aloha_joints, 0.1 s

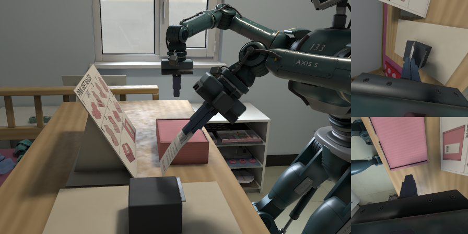R joints 118 30 -120 87 116 -78 -41, 509 -163 170, -1 0 -100, 100 -2 -1, 0. L joints 104 70 -97 114 66 -65 -39, 538 318 206, 67 0 -75, -75 0 -67, 0. Torso joints 336. Base. Camera 651 996 458, -11 -94 -31, -99 11 2
[1.821, 1.219, -1.697, 1.995, 1.154, -1.129, -0.685, 0.00, 2.067, 0.522, -2.099, 1.519, 2.023, -1.360, -0.719, 0.00, 0.336, 0.000, 0.000, 0.000]

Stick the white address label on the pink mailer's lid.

[1.811, 1.118, -1.670, 2.084, 1.076, -1.205, -0.504, 0.00, 2.067, 0.522, -2.099, 1.518, 2.022, -1.360, -0.720, 0.00, 0.337, 0.000, 0.000, 0.000]
